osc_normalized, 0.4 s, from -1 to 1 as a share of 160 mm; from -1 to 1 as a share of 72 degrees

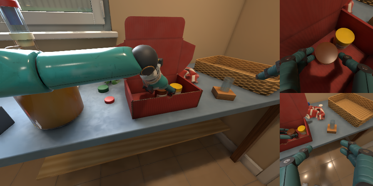R 483 -254 191, 72 10 -69, 14 -99 1, 74, tips 0 -46 146, 12 45 147, -12 45 147. L 616 15 41, 65 -22 -73, -30 -95 1, 63, tips 0 41 145, 12 -40 146, -12 -39 146. Base. Head 12 32. Camera 196 18 287, 83 17 -53, 21 -98 0

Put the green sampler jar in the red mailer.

[0.000, 0.000, 0.000, 0.000, 0.000, 0.000, -0.17, 0.000, 0.000, 0.000, 0.000, 0.000, 0.000, 0.000, 0.000, 0.000, -0.047, 0.018, 0.195, 0.000, 0.000, 0.000, -0.02, 0.000, 0.000, 0.000, 0.000, 0.000, 0.000, 0.000, 0.000, 0.000, 0.000, 0.000, 0.000, 0.000, 0.000]
